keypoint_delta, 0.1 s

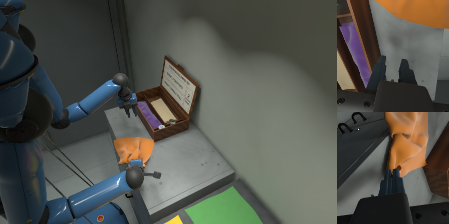R -138 830 581, -6 70 71, -5 -71 70, 2. L -199 757 873, 13 99 7, -98 14 -15, 26. Base. Camera 880, 0 65 76, 100 0 0

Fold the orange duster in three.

R508499491506501497508508491 L522501478498500501499501497 B500500500
